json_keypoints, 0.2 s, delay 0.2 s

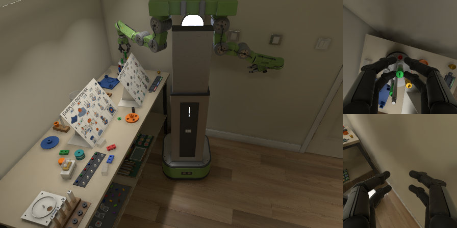R 264 -546 160, 67 51 -54, 60 -80 0, 40, tips 18 -28 147, 18 28 146, -18 28 146, -18 -28 147. L 507 565 211, 21 0 -98, -1 -100 0, 14, tips 18 16 147, 18 -15 146, -18 -15 146, -18 16 146. Base. Camera -1520 101 1150, 77 2 -64, 1 -100 -1
{"right": {"points": [183.4, -607.4, 224.4, 245.9, -522.4, 159.9, 282.2, -570.4, 159.9], "thumb": [18.4, -28.1, 146.6], "index": [18.4, 28.1, 146.5], "middle": [-18.4, 28.1, 146.2], "ring": [-18.4, -28.0, 146.6]}, "left": {"points": [482.4, 565.4, 328.8, 507.3, 548.1, 211.4, 507.5, 582.4, 211.4], "thumb": [18.4, 15.7, 146.5], "index": [18.4, -14.6, 146.3], "middle": [-18.4, -15.3, 146.5], "ring": [-18.4, 15.7, 146.0]}, "base": [0.0, 0.0, 0.000]}

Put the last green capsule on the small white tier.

{"right": {"points": [183.2, -607.6, 224.4, 245.6, -522.5, 159.8, 282.1, -570.6, 159.9], "thumb": [18.4, -27.5, 146.9], "index": [18.4, 28.6, 146.4], "middle": [-18.4, 28.4, 146.2], "ring": [-18.4, -28.0, 146.0]}, "left": {"points": [482.4, 564.6, 322.8, 507.3, 546.9, 205.4, 507.5, 581.9, 205.4], "thumb": [18.4, 15.5, 146.0], "index": [18.4, -14.9, 146.4], "middle": [-18.4, -6.5, 143.6], "ring": [-18.4, 6.3, 142.3]}}
